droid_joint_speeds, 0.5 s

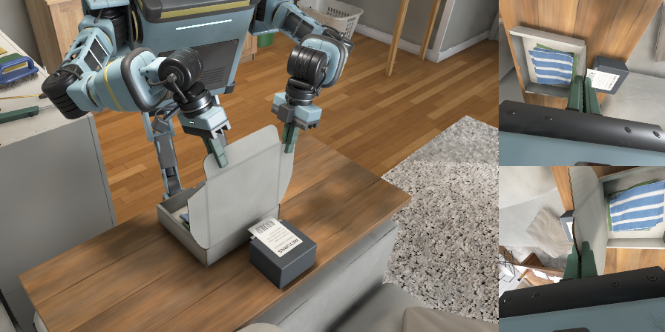R joints 106 32 -62 82 76 -90 -60, 635 -171 289, 31 24 -92, -91 -22 -36, 3. L joints 105 11 -65 70 76 -97 -21, 595 26 239, 6 -19 -98, 97 23 2, 2. Torso joints 424. Base. Camera 1324 -478 866, -69 38 -62, 46 89 3

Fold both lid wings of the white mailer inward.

[-0.50, 0.47, 0.11, 0.90, -0.84, 0.90, 0.37, 0.97, 0.00, 0.00, 0.00, 0.00, 0.00, 0.00, 0.00, 0.97, 0.000, 0.000, 0.000, 0.000]
